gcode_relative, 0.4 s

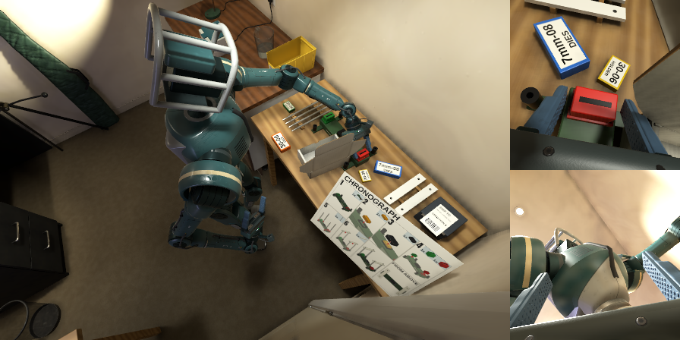R 148 -187 1000, 23 53 82, 46 68 -57, 110. L 630 84 894, 32 -64 -70, -89 -45 0, 66. Base. Camera 260 -511 1896, -11 47 -87, 99 -1 -13

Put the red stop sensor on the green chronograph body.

T2 G91 G1 X-7.8 Y19.3 Z20.7 A0.0 B0.0 C0.0 S65.8
